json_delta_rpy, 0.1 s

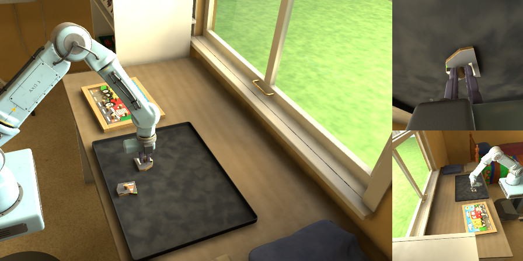R 556 33 791, 0 0 -100, -99 12 0, 13. Base. Camera 254 -912 1689, 37 70 -61, 91 -41 7

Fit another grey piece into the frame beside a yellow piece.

{"arm": {"position": {"x": -0.8, "y": 2.1, "z": 10.0}, "grip": 0.13}}
